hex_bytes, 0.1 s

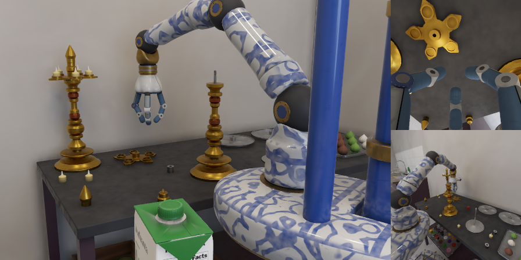R -151 289 1327, 0 100 -2, 88 -1 -48, 32, tips 0 -25 146, 21 12 145, -20 11 145. Base. Camera 443, 0 24 97, 100 0 0

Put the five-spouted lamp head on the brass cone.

81D7408DE8087F77C5BBE800800800800800800800800800800800800
